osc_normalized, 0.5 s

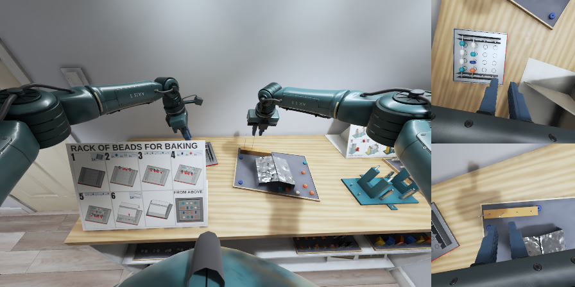R 652 -209 162, 29 -4 -96, -8 -100 1, 19. L 601 85 183, 2 -21 -98, -100 -7 0, 18. Base. Camera 113 -4 571, 76 -3 -65, -4 -100 0

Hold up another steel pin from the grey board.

[0.091, 0.006, -0.181, -0.010, 0.006, 0.011, 0.71, 0.000, 0.000, 0.000, 0.000, 0.000, 0.000, 0.68, 0.000, 0.000, 0.000]
